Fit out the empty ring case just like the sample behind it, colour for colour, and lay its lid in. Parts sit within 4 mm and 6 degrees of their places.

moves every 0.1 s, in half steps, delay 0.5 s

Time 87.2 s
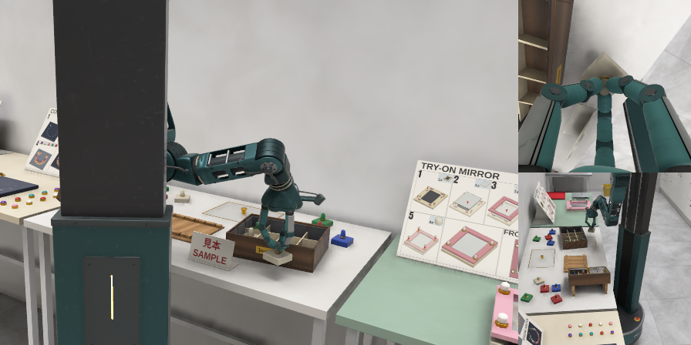C513 R518609531500600501446500416007t500489652i510506652m489506652e447562536

R512514555503474506500t500511495i485492491m514492492
R508516538502482504500t500511494
R505516524501490501500t500511495i486492492m513492492
R502510510
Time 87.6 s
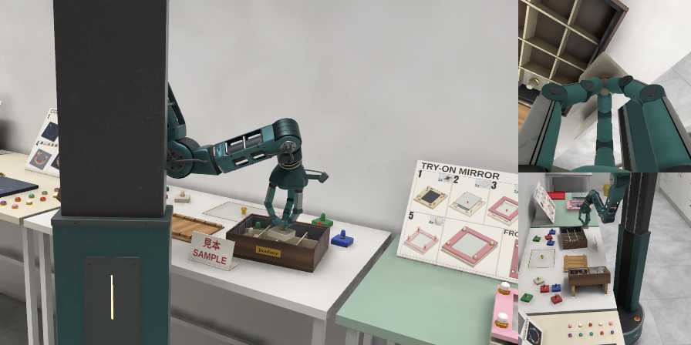C513 R521598545495600502465500406007t500489652i510506652m489506652e456560538

hold
hold
R500514500501498499500
R503526500503496497500
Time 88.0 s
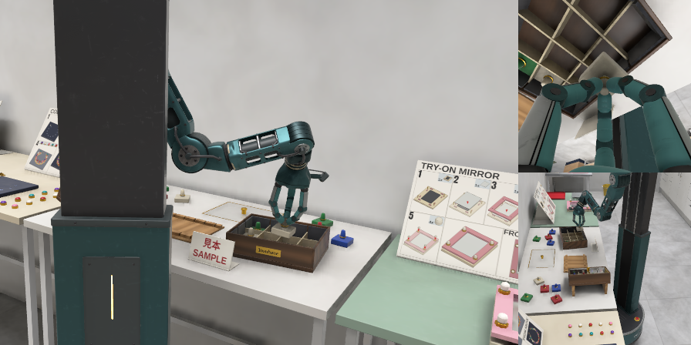C513 R524601558490599502485501401007t500488652i510506652m489506652e462557542

R501532499
R498528496
R497522497
R500516497
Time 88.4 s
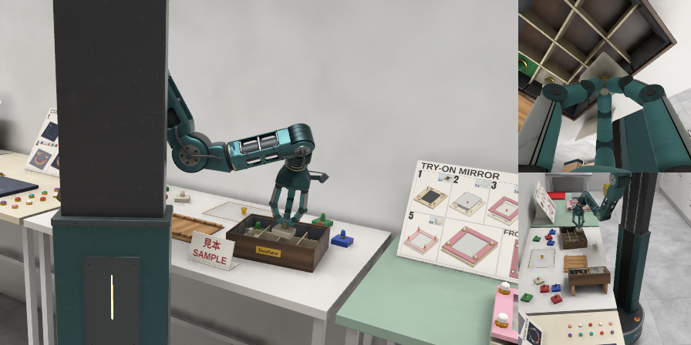C513 R524602558491600503485501401007t500488652i510506652m489506652e462557542

R503510497
R506506497
R504506498500500497500
R500510500498500496500
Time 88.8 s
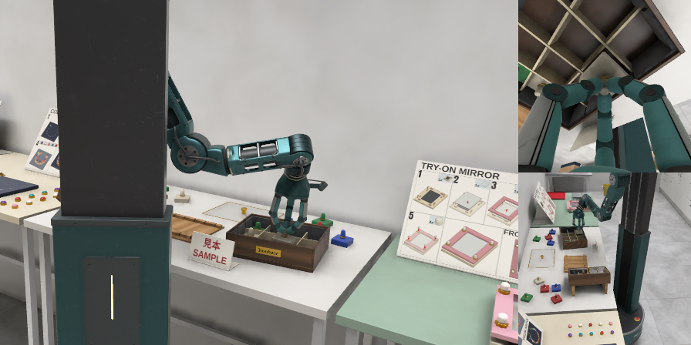C513 R524609558491600504487503401007t500488652i510506652m489506652e461557542

R495516506494500492500
R492518509490500488500
R495518509487498491500
R497518506487498496500
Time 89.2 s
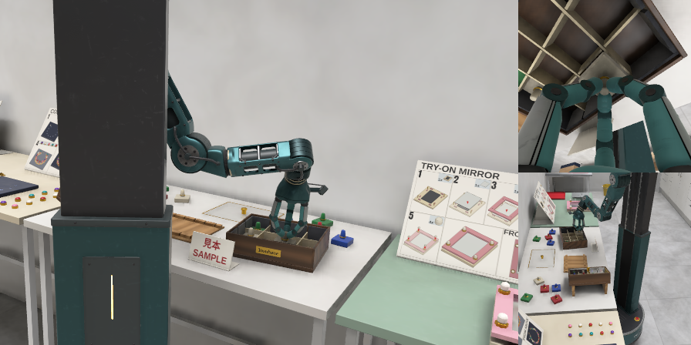C513 R525611558491600504487503401007t500488652i510506652m489506652e462557542

R499518504493500499500
R499516501
hold
hold
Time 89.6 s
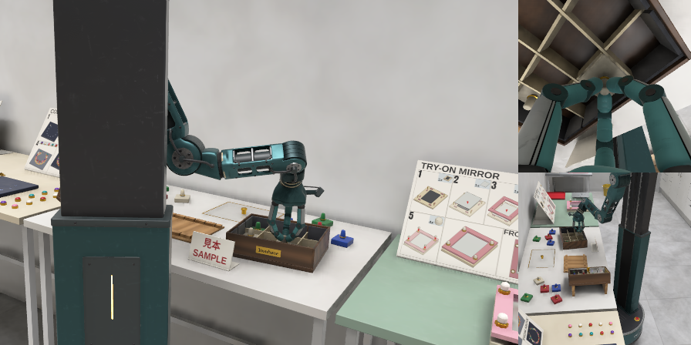C513 R524614558498600499487498401007t500488652i510506652m489506652e458559543

hold
Rt500505497i493496496m507496496
R501498501t500501500i499500500m501500500
Rt500499500i501500500m499500500
